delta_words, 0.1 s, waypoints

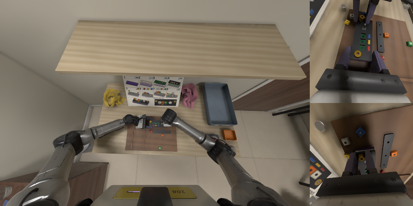R 84 783 151, -1 100 0, 0 0 -100, 23. L -37 801 144, 87 50 -3, -3 0 -100, 52. Base. Head 0 69. Camera 833, 0 93 36, 100 0 0

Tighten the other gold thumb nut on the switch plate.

R up 4 near 1 ccw 1 L right 0 tipaway 0 close 8 B499500500 E500500
